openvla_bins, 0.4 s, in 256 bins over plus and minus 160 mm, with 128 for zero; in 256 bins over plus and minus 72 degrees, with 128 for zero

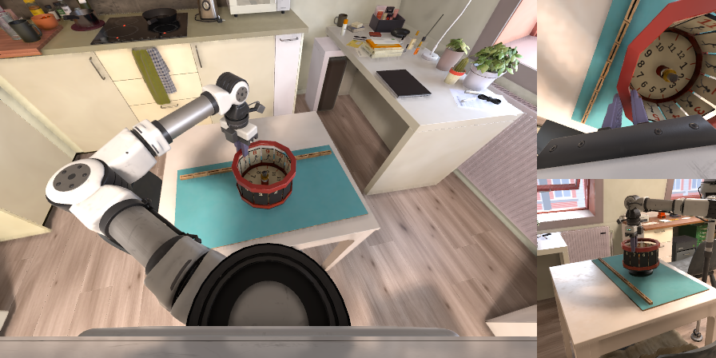R -90 -96 680, 0 58 81, 81 48 -35, 16. Base. Head 0 54. Camera 1421, 0 -59 -81

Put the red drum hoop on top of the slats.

128 133 135 128 128 128 0 128 128 128 128 128
